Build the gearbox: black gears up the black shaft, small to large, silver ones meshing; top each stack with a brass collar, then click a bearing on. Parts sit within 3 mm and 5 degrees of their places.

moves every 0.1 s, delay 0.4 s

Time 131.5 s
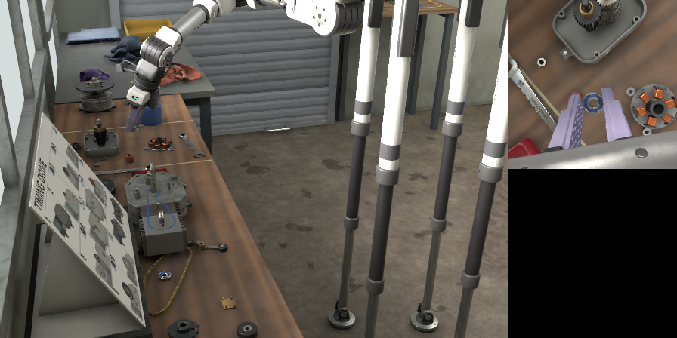C526 R409648628465593510528500596023e485565688

R487514506
R496513502
hold
hold
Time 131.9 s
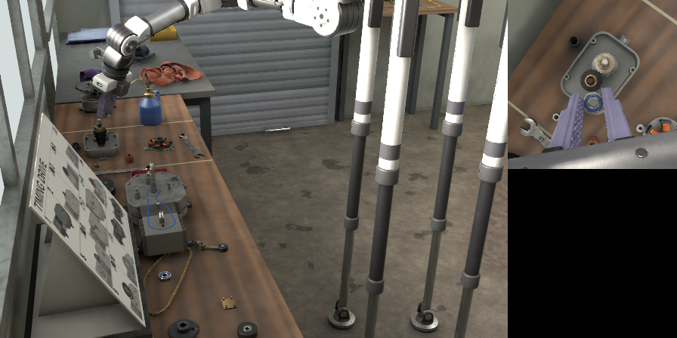C526 R390643636467593516545500590023e478567681

hold
R501502500
R500504499
R500506499
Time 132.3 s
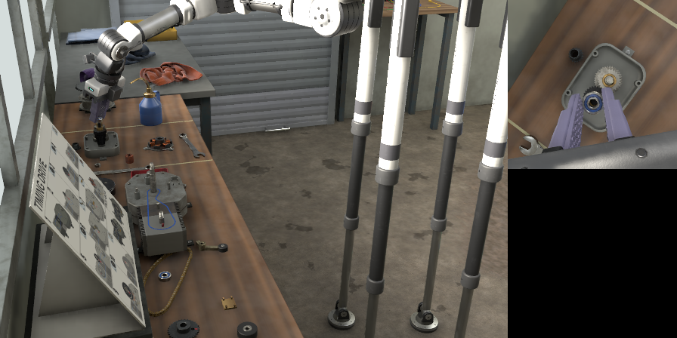C526 R388647636467593516545500589023e477569680

R500506500
R500507500
R500508500
hold
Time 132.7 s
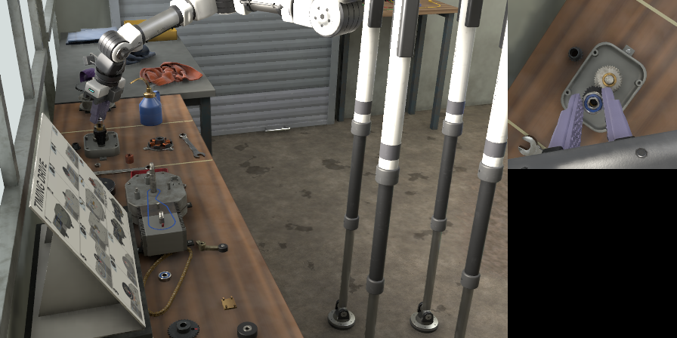C526 R388649636467593517545500589023e477570680

hold
R500501499
hold
R500503500
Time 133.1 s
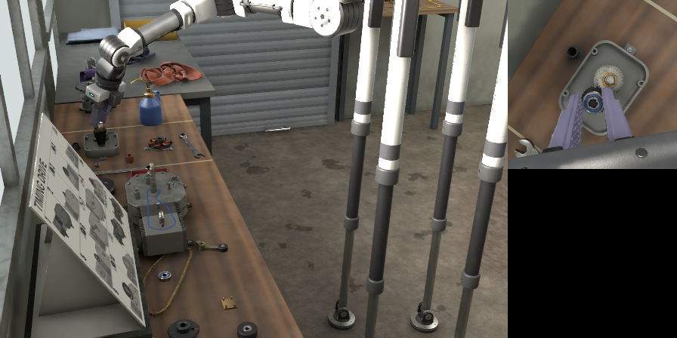C526 R388651636467593517545500589023e477571680

R499508500500500500500
R499512501
R498517501
R498520501
R498521501500500499500
R498519501
hold
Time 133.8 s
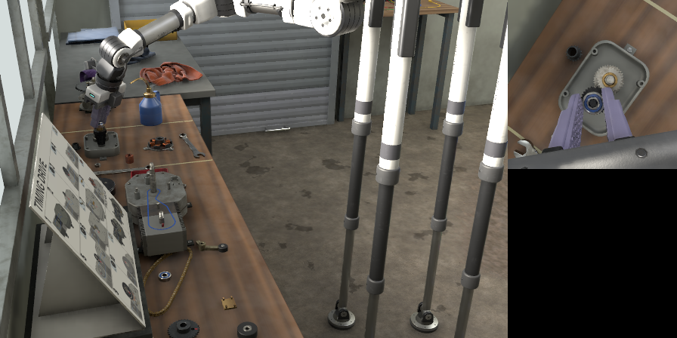C526 R388652636466592517545500589023e477572679

R499515500
hold
hold
R500511500
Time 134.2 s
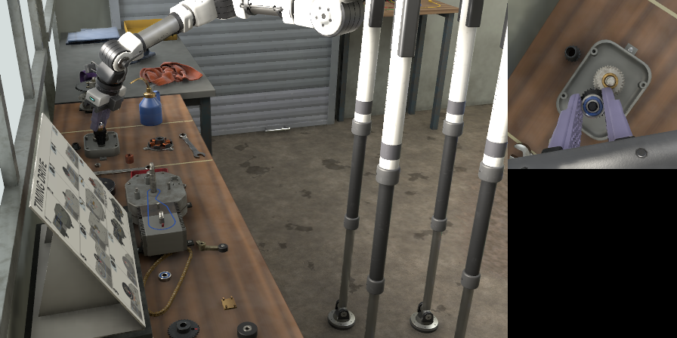C526 R388654637466592518546500589023e476573679

R501507499
R501502499
R501498499
R501496499
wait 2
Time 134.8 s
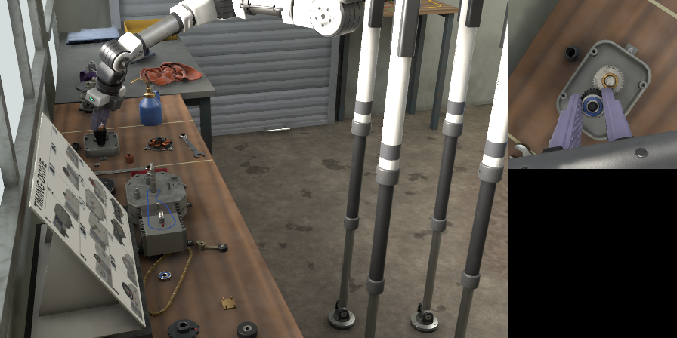C526 R388654637466592518546500589023e477572679

R501496499500500500500
R500495500
hold
R500494500
hold
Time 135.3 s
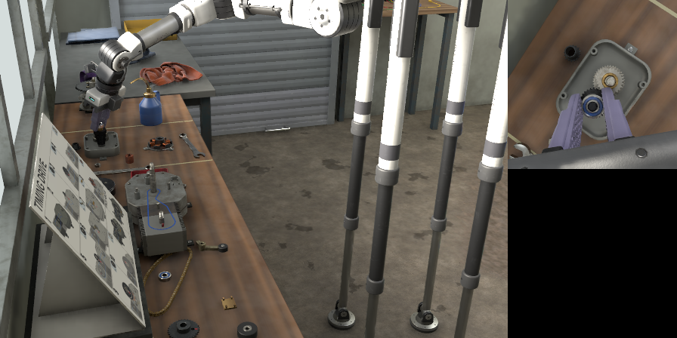C526 R388654637467593518546500589023e477572679

hold
R500494500501500501513
hold
R500494500500500500500
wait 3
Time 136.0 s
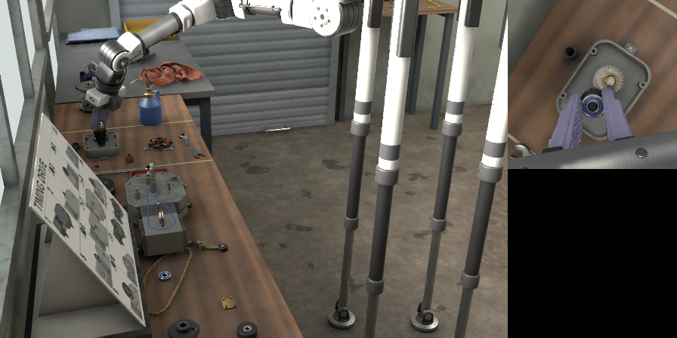C526 R387653637466592518546499589030e477572679

R503495498
R507482495
R517476488500500500507
R529478478e506480506
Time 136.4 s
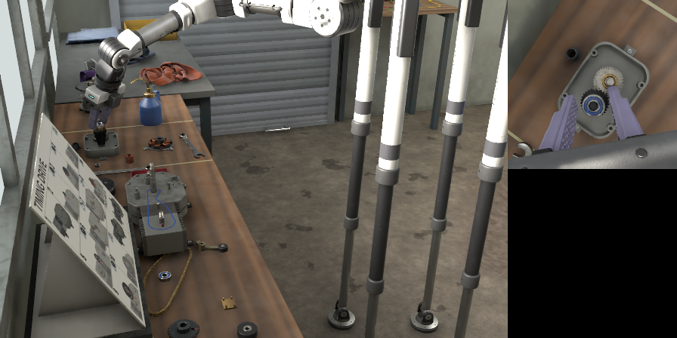C526 R388652637466592518546499589036e477571679

R537484470500499500500
R540490466
R540495465500498500500
R539496464500497501500
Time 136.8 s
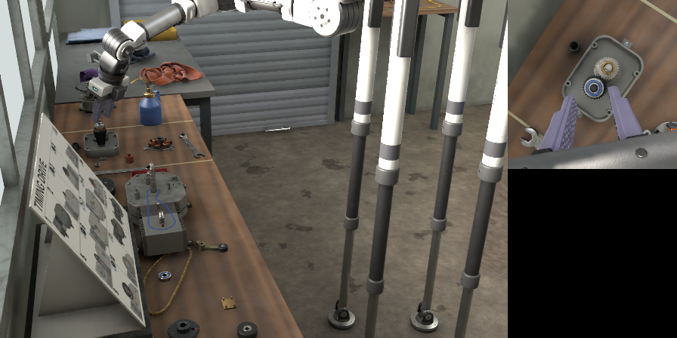C526 R395644631466592518546500589041e479565681

R539497462501497501500
R538497461501496500500
R536497460500496500500
R534498459500496500500
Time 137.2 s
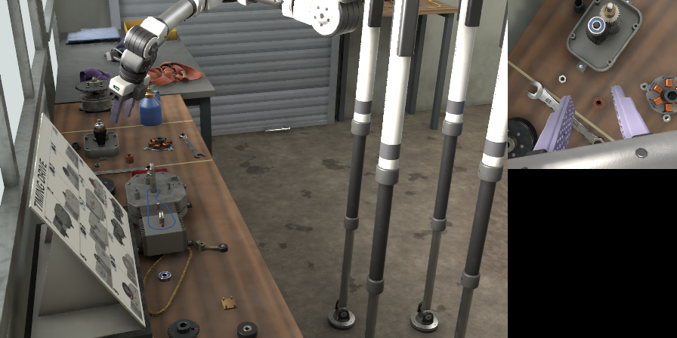C526 R412640616464592517543500590043e479561681

R533498457500496501500
R532499456500496501500
R531500455500496500500
R529500454500496500500
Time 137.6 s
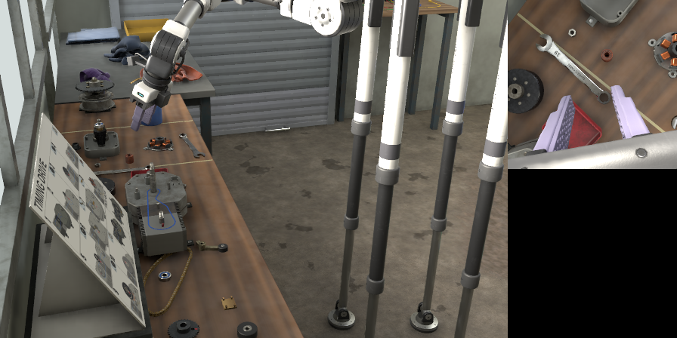C526 R429639599463591516538500593043e474560674

R528501453500496501500
R526502453500496501500
R524502452500496501500e485503451
R522502451500496501500
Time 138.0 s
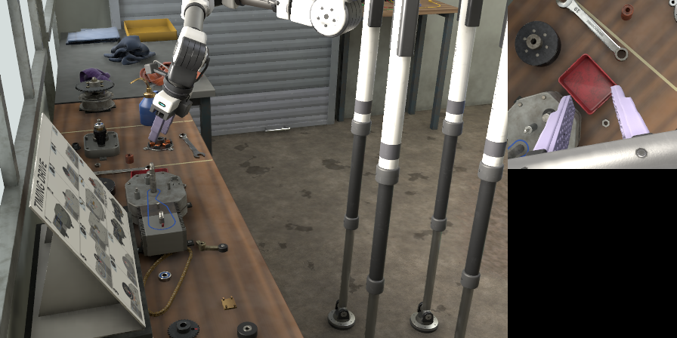C526 R442638580461591513532500595043e466562660

R521503450500496501500
R519504449500496500500
R517504448500496500500
R516505448500496501500
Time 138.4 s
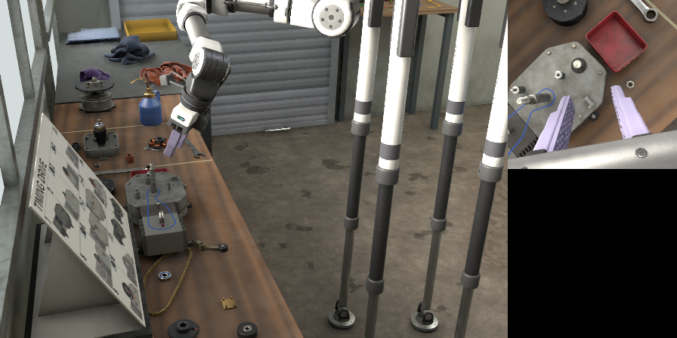C526 R453639559458590511526500597043e459564639

R514505448500495501500
R512506447500495501500
R510506447500496501500
R508507447499496501500
